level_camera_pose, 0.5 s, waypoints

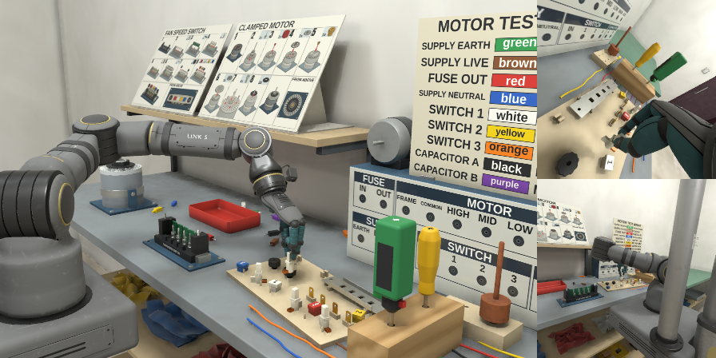R 41 359 911, 0 100 0, 49 0 -87, 0, tips 13 31 104, 14 47 106, 5 37 56. Base. Camera 442, 0 23 97, 100 0 0
R510590478500600500549500413000t500500500i500500500m500500500 B500500500

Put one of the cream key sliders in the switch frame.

R486579500501600499552499415000t501509497i501491497m500501497
